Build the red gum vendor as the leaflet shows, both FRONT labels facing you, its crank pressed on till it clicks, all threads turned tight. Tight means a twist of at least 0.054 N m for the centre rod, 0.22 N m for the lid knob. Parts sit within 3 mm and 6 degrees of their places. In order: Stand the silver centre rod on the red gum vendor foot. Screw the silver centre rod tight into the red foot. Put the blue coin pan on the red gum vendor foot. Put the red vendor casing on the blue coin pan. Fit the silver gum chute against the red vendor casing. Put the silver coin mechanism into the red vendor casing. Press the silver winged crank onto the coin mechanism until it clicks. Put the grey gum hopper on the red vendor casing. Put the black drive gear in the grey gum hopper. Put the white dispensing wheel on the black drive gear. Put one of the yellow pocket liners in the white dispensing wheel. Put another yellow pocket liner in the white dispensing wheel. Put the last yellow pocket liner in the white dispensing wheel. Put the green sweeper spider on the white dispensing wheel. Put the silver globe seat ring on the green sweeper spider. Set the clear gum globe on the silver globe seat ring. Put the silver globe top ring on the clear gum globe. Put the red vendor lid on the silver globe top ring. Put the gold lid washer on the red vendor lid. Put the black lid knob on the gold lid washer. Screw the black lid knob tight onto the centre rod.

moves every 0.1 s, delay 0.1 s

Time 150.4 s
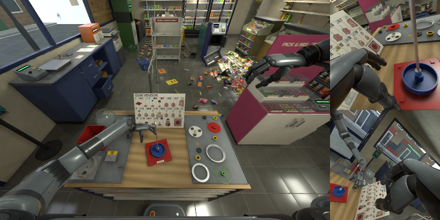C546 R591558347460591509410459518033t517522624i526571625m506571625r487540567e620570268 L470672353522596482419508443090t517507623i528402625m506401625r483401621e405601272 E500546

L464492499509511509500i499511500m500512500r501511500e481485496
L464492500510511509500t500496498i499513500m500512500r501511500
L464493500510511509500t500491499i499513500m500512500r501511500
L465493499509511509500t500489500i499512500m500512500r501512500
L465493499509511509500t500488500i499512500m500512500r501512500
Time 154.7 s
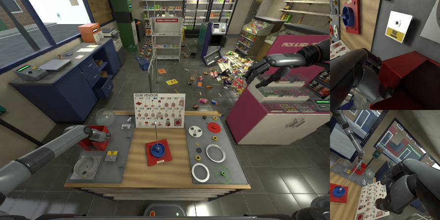C546 R591558347461591509410459518033t517522624i526571625m506571625r487540567e620570268 L388675356473575561410459511024t517473623i525433624m506433624r486433621e383585254 E500546

hold
Lt500496500i500504500m500504500r501506500
hold
Li500504500m500505500r501506500
Lt500497500i500505500m500505500r501506500
Lm500504500r501506500
Lt500497500i500505500m500505500r501506499
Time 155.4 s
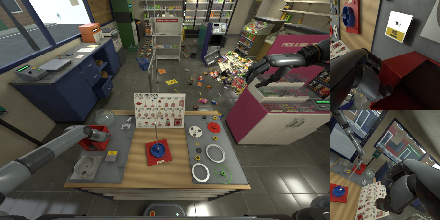C546 R591558347461591509410459518033t517522624i526571625m506571625r487540567e620570268 L388675356473575561410459511015t517469623i525438625m506438624r486440621e383585254 E500546

Lt500497500i500499500m500505500r501506499
Lt500497500m500505500
Lt500497500m500505500
Lt500497501m500505500
Lt500497501m500501500
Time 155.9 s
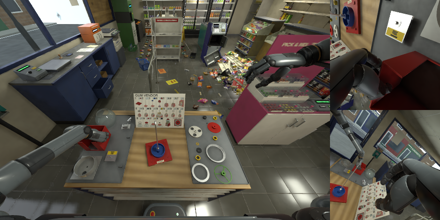C546 R591558347460591509410459518033t517522624i526571625m506571625r487540567e620570268 L388675356473575561410459511007t517465623i525438625m506445625r487448621e383585254 E500546

Lt500496501i500501500
Lt500494500
Lt501491496i500506498m500504498
Lt502482492i499511496m500507497
Lt503476488i499515494m500510495
